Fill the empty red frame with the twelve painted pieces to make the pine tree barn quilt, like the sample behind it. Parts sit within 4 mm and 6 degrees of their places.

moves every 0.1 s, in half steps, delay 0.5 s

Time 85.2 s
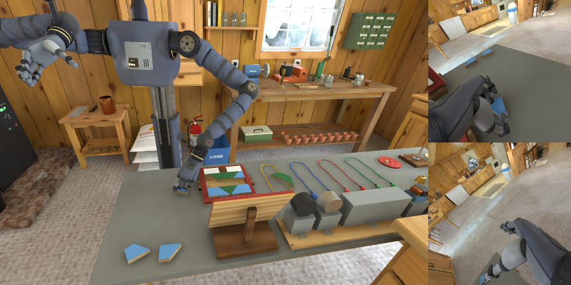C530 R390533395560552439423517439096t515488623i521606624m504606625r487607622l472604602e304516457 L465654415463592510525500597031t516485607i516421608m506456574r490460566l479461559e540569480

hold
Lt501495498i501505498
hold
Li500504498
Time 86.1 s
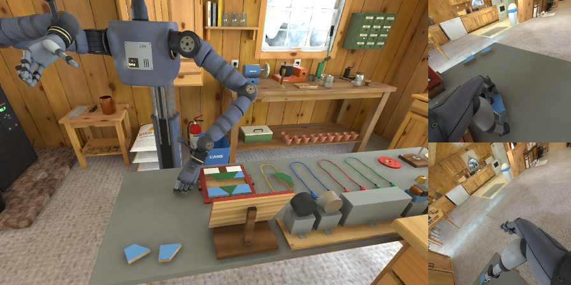C530 R390533396560552439423517439096t515488623i521606624m504606625r487607622l472604602e304516457 L465657415463592509525501597028t516483608i517424608m506456574r490460566l479461559e539571481

L500496500t500491497i501509497m500500497r500500497l500500498
L500488500t501490497m500500497r500500497l500499498
L502472501t501491497m500500497l500499498
L508454503500498500500t501493498i501507498m500500497r500500497l501499498
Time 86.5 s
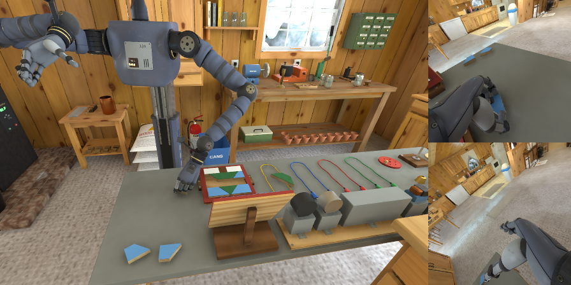C530 R390533396560552439423517439096t515488623i521606624m504606625r487607622l472604602e304516457 L465657415463592509525501597024t516481607i516426607m506456573r490459565l479461559e539571481

L530450513500488500500m500500497l500499498
L561462528500476500500m500500497r500499497l500499498
L591480543502464501500m500500497l500500498e537456575
L610492551502456501500t500491498i502509497m500499498l500499498e535444574
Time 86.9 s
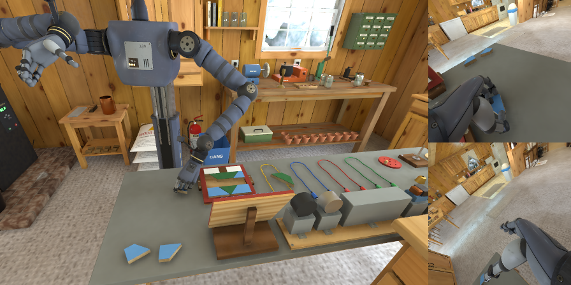C530 R390533396560552439423517439096t515488623i521606624m504606625r487607622l472604602e304516457 L465656415463592509525501597024t516480607i516426608m506456569r490460561l479460555e540571481

L602504548500458500500t500490497i502510496m500499498r499499499e525454564
L578516537500468500500t500489497i502512496r499499499
L550522523500480500500t500488497
L524518511500490500500t500489497i501511496r500499499
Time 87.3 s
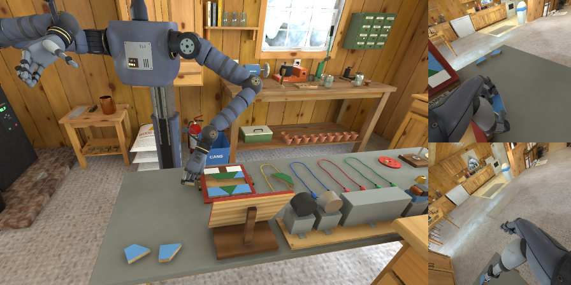C530 R389533395560552439423517438096t515488623i521606624m504606625r487607622l472604602e304516457 L474647419462592504513501599024t517480607i516426608m506456565r490459558l478459553e545565487

L508512503t500494498i501507498
Li501506498
Lt500495498
Lt500495499
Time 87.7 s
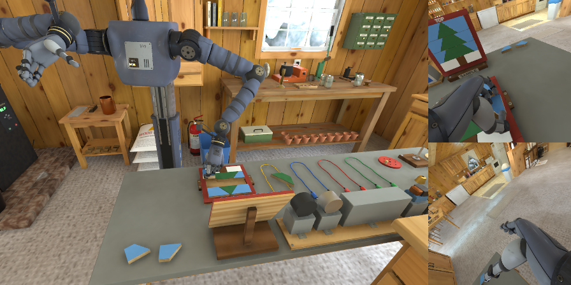C530 R390533396560552439423517438096t515488623i521606624m504606625r487607622l472604602e304516457 L493648428462592494486500599025t517480607i517426608m506455563r490458556l478458551e550556501

hold
Lt500494499i501507498
hold
Li500506498
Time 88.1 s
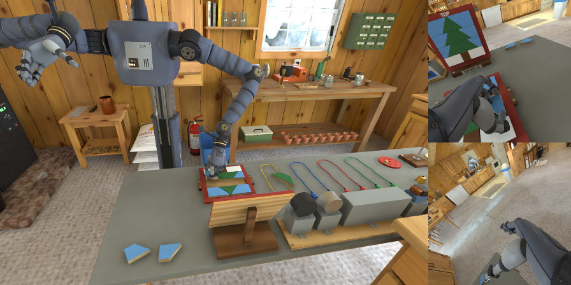C530 R390533396560552439423517439096t515488623i521606624m504606625r487607622l472604602e304516457 L495650428462592493484500599025t517480607i517426608m506455563r490457556l478458551e550557505

hold
L500500500500498500500t500495498i500505498
L500502500499496502500
L499506502499496504500m500500501r500500501
L500510500t500494498i501506498
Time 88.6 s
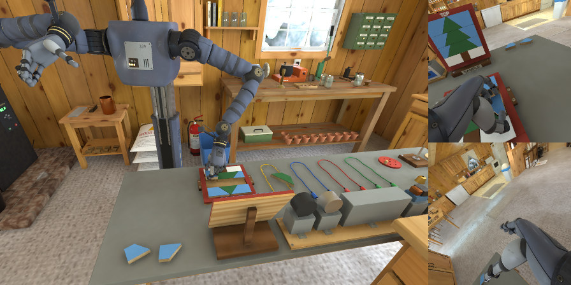C530 R390533396560552439423517439096t515488623i521606624m504606625r487607622l472604602e304516457 L495650428462592493484500599025t517481607i517427608m506455563r490457556l478458551e550557505

L501512498t500493499i501507498
L500512500r500500499
L499512502m500500499
L498510503t500493498
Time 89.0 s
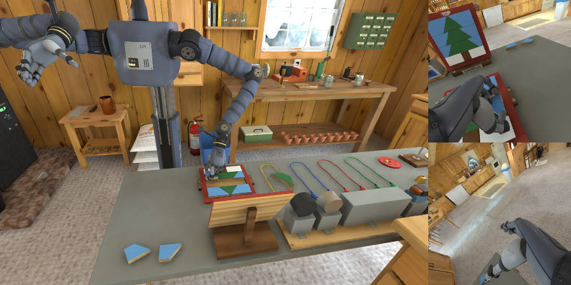C530 R390533396560552439423517438096t515488623i521606624m504606625r487607622l472604602e304516457 L495651428461592492482500598025t517481607i516426608m506455563r490457556l478458551e549558505

L497506505
L497502505t500494498i501506498
hold
hold
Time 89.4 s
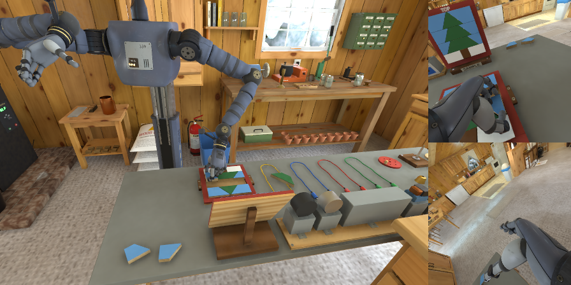C530 R390533396560552439423517439096t515488623i521606624m504606625r487607622l472604602e304516457 L495653428460591492481500598025t516481607i516426608m506455564r490457556l478458551e548560506

hold
L501496503t500493498i501507498
L501490503
L500484500
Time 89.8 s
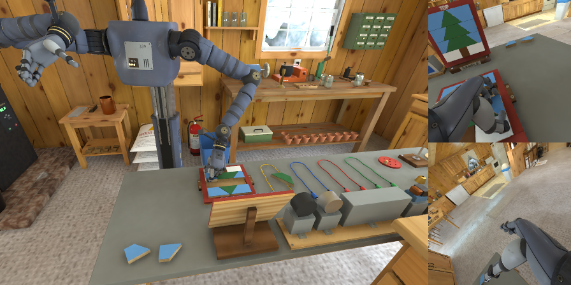C530 R390533396560552439423517439096t515488623i521606624m504606625r487607622l472604602e304516457 L494654429460591492482500598025t516481607i516426608m506455563r490458556l478458551e547562507

L500478500
L500480500
L500486500
hold
hold
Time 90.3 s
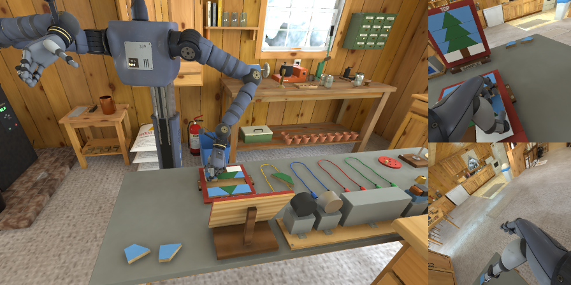C530 R390533396560552439423517439096t515488623i521606624m504606625r487607622l472604602e304516457 L494653429460592492481500598025t516480607i517426608m506455563r490458556l478458551e548561507

L500500500
hold
hold
L499502497503498502500
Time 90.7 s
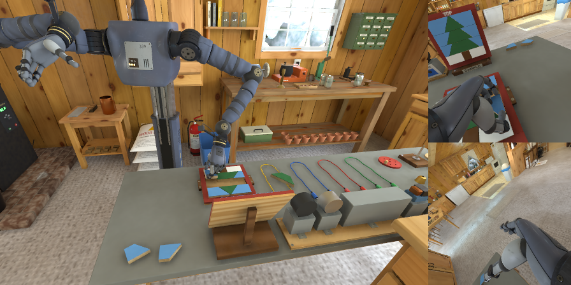C530 R390533396560552439423517438096t515488623i521606624m504606625r487607622l472604602e304516457 L494649429460591492482500598025t516480607i517426608m506455563r490458556l478458551e549558507

L502502494508498503500
L504502493508500503500
L503504495506500502500
L501510498
L500514500
L499516502
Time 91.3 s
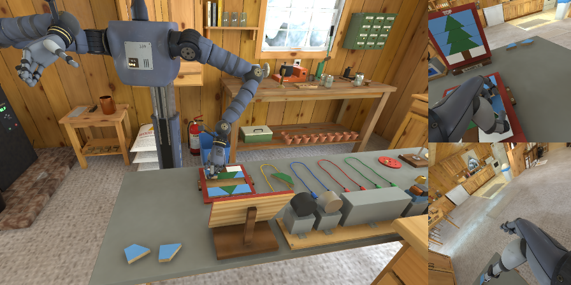C530 R390533396560552439423517438096t515488623i521606624m504606625r487607622l472604602e304516457 L494650429460591493481499598025t516480607i517426608m506455563r490458556l478458551e549558506

L499516502
L498514503
L499510504
L499504504
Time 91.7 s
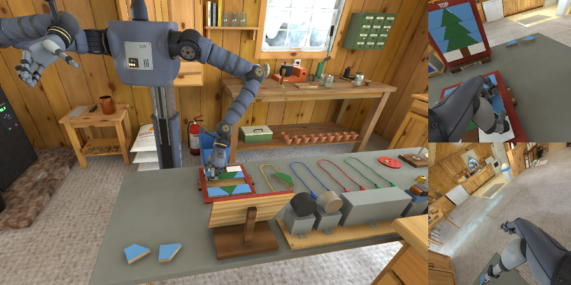C530 R390533395560552439423517439096t515488623i521606624m504606625r487607622l472604602e304516457 L495651428459591497481495598025t516480607i517426608m506455563r490457556l478458551e550556502

L498500503
hold
L499500502
hold
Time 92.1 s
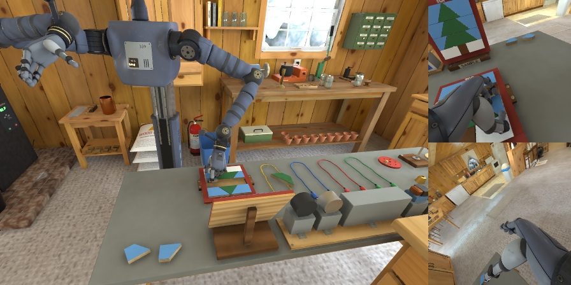C530 R390533396560552439423517439096t515488623i521606624m504606625r487607622l472604602e304516457 L494654428459591497481495598025t516480607i517426608m506455563r490457556l478458551e549559503

hold
Lt500497499i500504499
L499502502t500500501i500501500
L499500502t498502500i500499500
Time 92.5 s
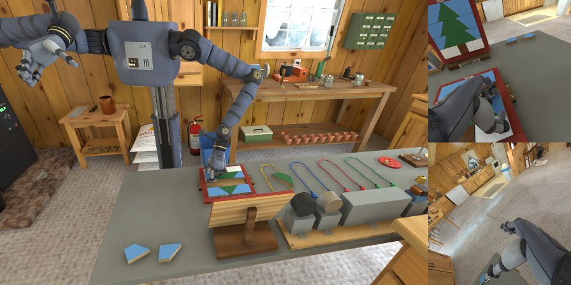C530 R390533396560552439423517439096t515488623i521606624m504606625r487607622l472604602e304516457 L494655429459591497481495598025t516480607i517426608m506455563r490457556l478458551e549560504

L499498502t498503501i500497500
L500490500t500503501i500495500m500500501r500500501
L496480495t501502500m500501505r500502503l500500502
L487466477500496500500m500500506r500502506l501502505
L471458452499494502500m500500506r500500504l501503504
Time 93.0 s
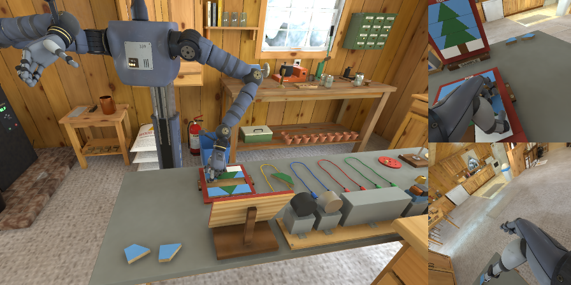C530 R390533396560552439423517439096t515488623i521606624m504606625r487607622l472604602e304516457 L494655429459591497481495598025t516480607i516426608m506455563r490457556l478458551e548560504

L452468423499490502500m500500506r500500503l501502505
L439482400497486501500t500501500m500501505r500500502l500500503e466562442
L431492390497484501500l500500503e447582439
L429496389497484501500m500500502r500500502e432586436
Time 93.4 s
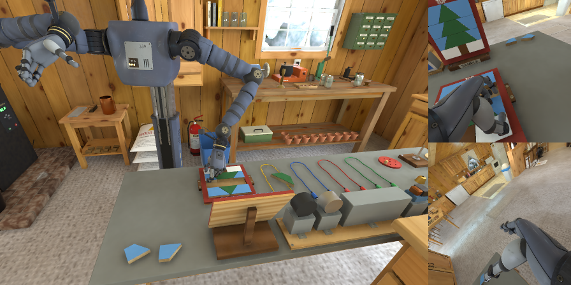C530 R390533396560552439423517439096t515488623i521606624m504606625r487607622l472604602e304516457 L494654429459591497481495598029t515483608i516423608m506455563r490458557l478458551e549559503

L429500389497486501500r500500502
L429500389498486499500r500500502l500500501
L429498389498484499500r500500502
L429498389496484499500
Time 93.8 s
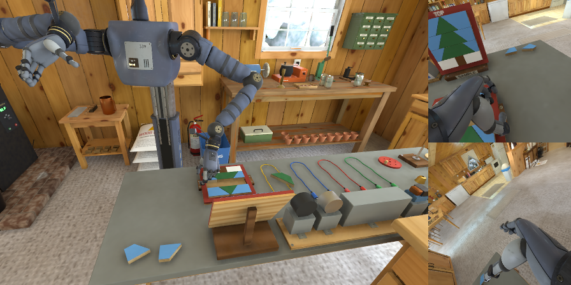C530 R390533396560552439423517439096t515488623i521606624m504606625r487607622l472604602e304516457 L486647417458591494475495597030t516484607i516421608m506456572r490459562l479461557e546565494

L429498389496484499500e397536420
L429500389496484499500e393520415
L432504388496484499500
L434510392497484501500
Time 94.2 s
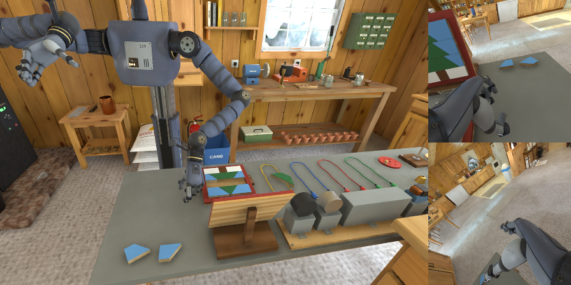C530 R390533396560552439423517439096t515488623i521606624m504606625r487607622l472604602e304515457 L470646390459590487463497593031t516485607i516421608m506456574r490459565l479461559e530582480

L441522404497484501500
L452532423497488498500
L474532456497492498500
L492520483
